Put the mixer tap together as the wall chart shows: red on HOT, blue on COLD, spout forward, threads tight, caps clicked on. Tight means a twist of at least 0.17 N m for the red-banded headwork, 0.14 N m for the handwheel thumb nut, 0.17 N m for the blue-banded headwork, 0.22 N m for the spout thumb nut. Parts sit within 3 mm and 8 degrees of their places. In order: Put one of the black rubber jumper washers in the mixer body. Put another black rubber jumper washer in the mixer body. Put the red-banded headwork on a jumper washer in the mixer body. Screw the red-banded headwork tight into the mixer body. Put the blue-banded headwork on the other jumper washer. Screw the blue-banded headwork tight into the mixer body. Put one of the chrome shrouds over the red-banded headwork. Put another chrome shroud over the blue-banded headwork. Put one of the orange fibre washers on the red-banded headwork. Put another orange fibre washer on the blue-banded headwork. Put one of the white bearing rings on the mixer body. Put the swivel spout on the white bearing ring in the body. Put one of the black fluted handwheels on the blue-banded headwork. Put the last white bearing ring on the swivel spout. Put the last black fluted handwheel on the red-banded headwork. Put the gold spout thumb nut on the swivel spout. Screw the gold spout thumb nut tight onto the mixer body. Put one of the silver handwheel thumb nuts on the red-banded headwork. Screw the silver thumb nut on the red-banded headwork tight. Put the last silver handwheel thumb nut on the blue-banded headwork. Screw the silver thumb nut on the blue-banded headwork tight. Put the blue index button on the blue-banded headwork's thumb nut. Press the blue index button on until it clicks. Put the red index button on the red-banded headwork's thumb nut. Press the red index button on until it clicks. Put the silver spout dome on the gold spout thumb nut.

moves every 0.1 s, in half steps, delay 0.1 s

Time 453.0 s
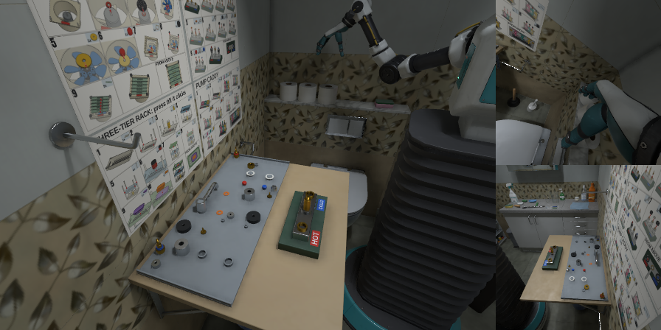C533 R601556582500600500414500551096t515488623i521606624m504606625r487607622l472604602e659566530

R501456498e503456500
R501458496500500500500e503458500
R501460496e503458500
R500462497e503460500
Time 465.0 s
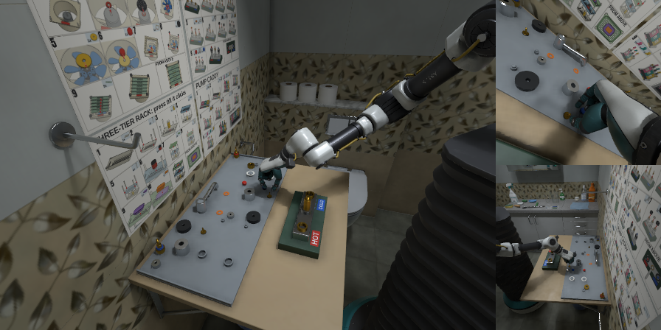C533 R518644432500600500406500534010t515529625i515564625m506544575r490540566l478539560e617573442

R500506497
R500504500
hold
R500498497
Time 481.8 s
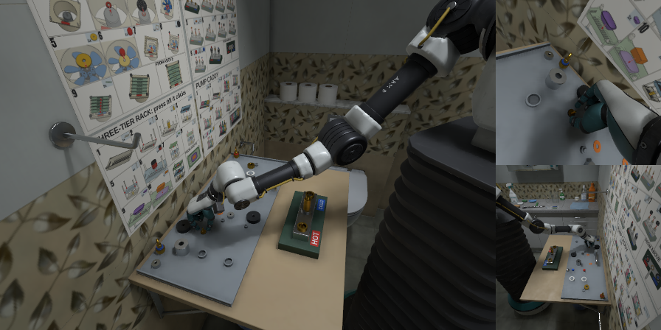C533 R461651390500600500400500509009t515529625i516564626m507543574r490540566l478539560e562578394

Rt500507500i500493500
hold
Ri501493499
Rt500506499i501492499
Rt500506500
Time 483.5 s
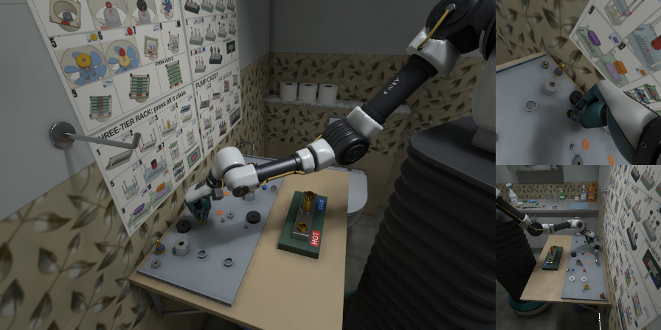C533 R462639390499600500400499509000t515538625i517552626m507544568r490541560l479540555e565580397

R503496500
hold
B500499499
B497496490
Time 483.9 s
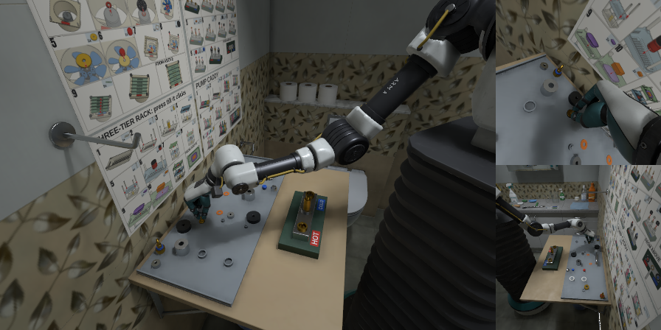C533 R462638390500600500400500509000t515538625i517553626m507544568r490541560l478540555e565580397

B492490473
B487483456
B483478445
B481477439
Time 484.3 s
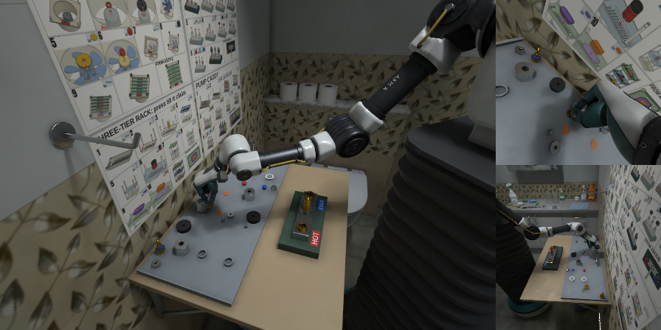C533 R467638412500600501402500519000t515538625i517553626m507544568r490541560l478540555e570580408

B481478440
B485481450
B490487467
B495495485
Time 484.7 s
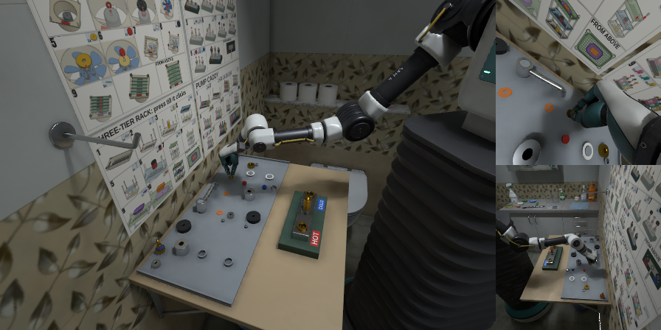C533 R482638451499600500406499534000t515538625i517553626m507544568r490541560l478540555e583581430

hold
hold
Rt503507497
hold
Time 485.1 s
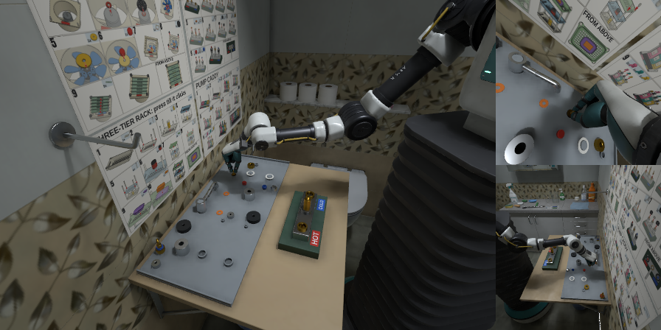C533 R483638452500600501407499536000t515538625i517553626m507544568r490541560l478540555e586581432

hold
hold
hold
hold
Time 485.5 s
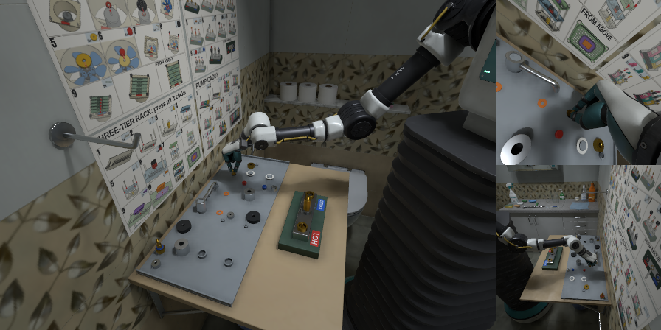C533 R484638454500600500407500536000t516538624i517553626m507544568r490541560l478540555e586580432

hold
hold
R508494496500498500500
R519490491500494500500
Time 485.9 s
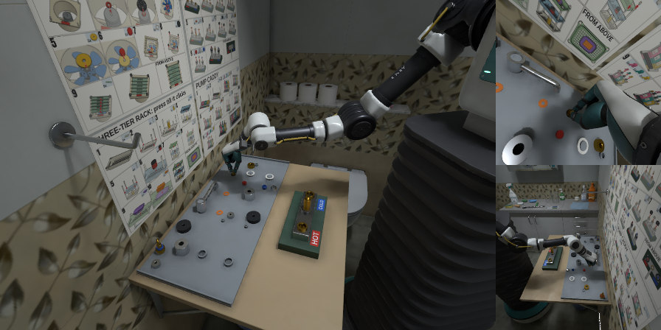C533 R483638453500600500406500535000t516538624i517553626m507544568r490541560l478540555e585580432

R532488483500490500500
R544484477500486500500t500507498
R559480469500482500500
R571476463500476500500
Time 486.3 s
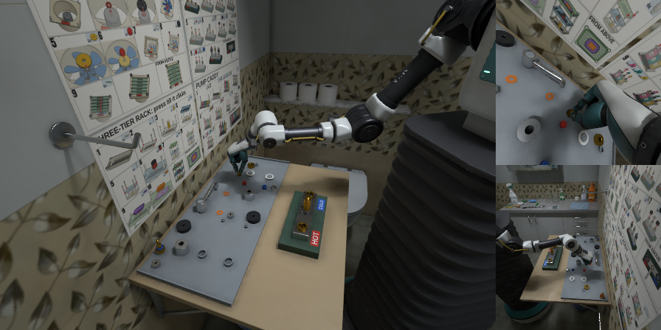C533 R491636449500600501404499527000t516538624i517553626m507544568r490541560l478540555e593584434

R584474455500472500500
R599470448500468500500
R605468443498464499500
R608468443498462499500i501494498
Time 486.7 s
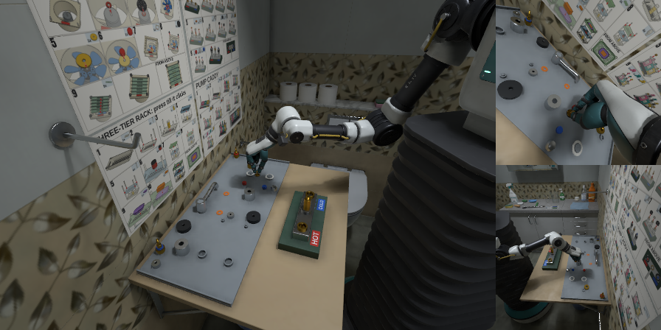C533 R510630440499600501400499506000t516538624i517553626m507544568r490541560l478540555e611590438

R608470443500464497500t501508498i501493498m500500499r500501499
R608474443500464497500l500500499
R607476441498462499500m500501498
R603478444498464499500
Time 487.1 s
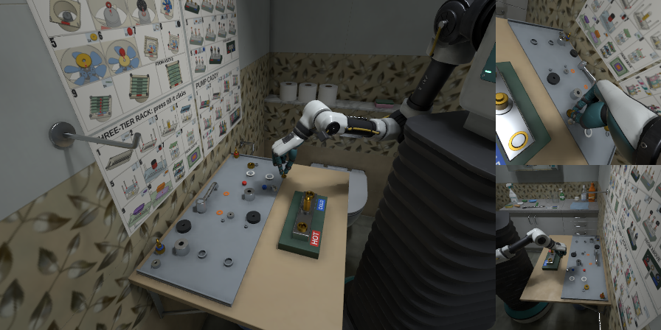C533 R533624428499600501402499479000t516539625i517553626m507544567r490541560l478540554e631591441

R590484451500470497500
R571494460500476497500
R544508473498484499500
R521518485498492499500
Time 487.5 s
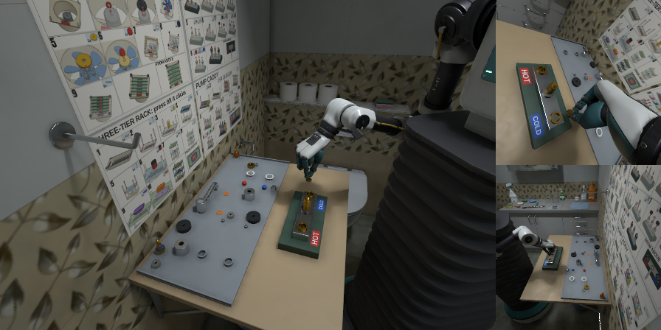C533 R550622419499600501408500460000t516539625i517553626m507545566r490542559l478540554e648590439

R506522495t501507498i500494498
R500518497t501506498m500499501
R497512498
R498508496i501496498r500500501l501500501
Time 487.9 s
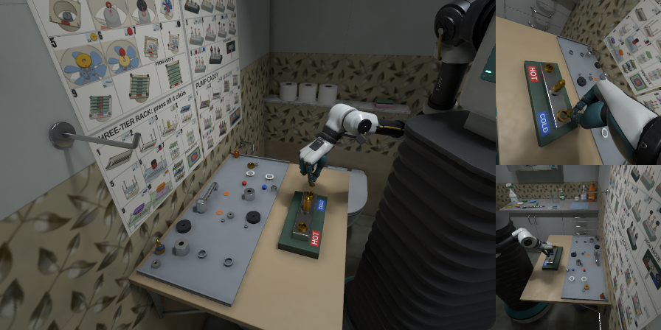C533 R552626418500600500409500458000t516538625i516552626m507544566r490542559l478540554e651590437

Rm500500501
hold
R498498499
hold
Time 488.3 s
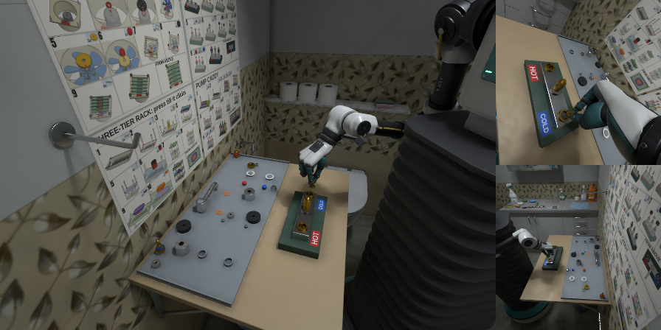C533 R552627418500600500409500458000t516537625i517551625m507544568r490542560l479540555e651590437

hold
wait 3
R498500496
hold
hold
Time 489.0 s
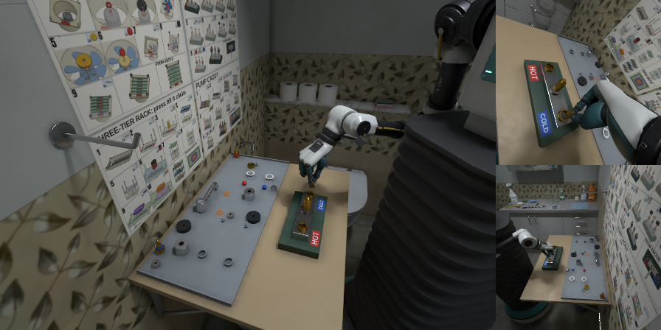C533 R552628418500600500409500458000t516537625i517551625m507544568r490542560l479540555e651590437

hold
R495502496500498500500
R492508497
R494520498
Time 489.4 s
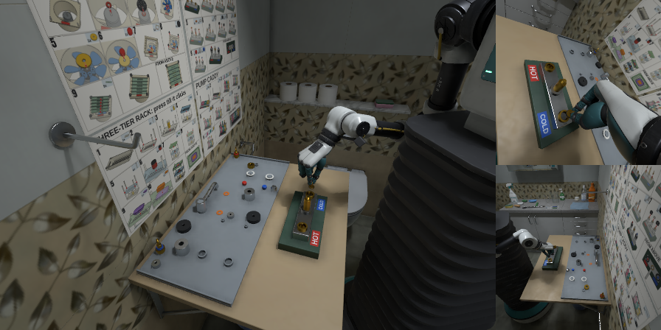C533 R551628418499600500410500457000t516537625i517551625m507544568r490542560l479540555e651590437

R498528499
R500526497
R500518497
R500510497
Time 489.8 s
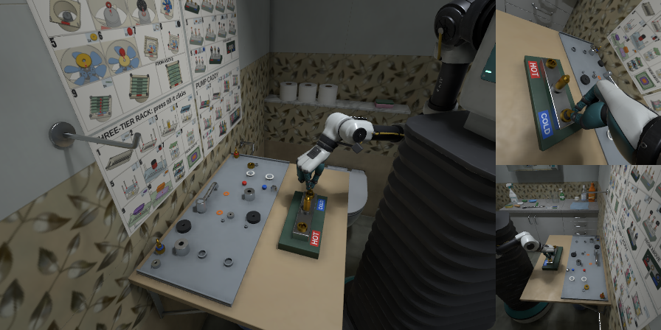C533 R551634418500600500410500457000t516537625i517551625m507544568r490542560l479540555e651590436

R501506498
R501504498
R498504499
R497504498
